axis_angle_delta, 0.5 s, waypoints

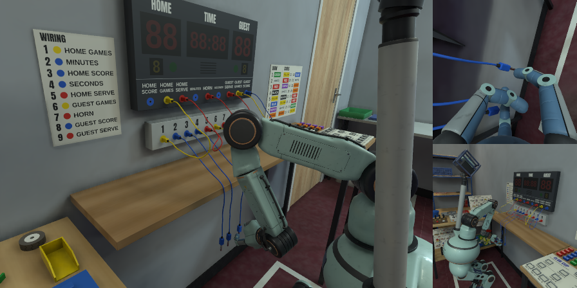R 333 44 648, 76 -39 -52, -45 26 -86, 38, tips 0 28 102, 23 13 146, -23 13 147. Base. Camera -92 719 1262, 62 -72 -32, -74 -67 5

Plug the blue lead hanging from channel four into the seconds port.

position: 3.2 -2.2 -0.4; rotation: 0.43 -0.03 0.90 3.3; gripper: 3.8; thumb: 0.0 0.0 0.0; index: 0.0 -0.1 0.0; middle: 0.0 0.0 0.0
base: 0.0 0.0 0.0
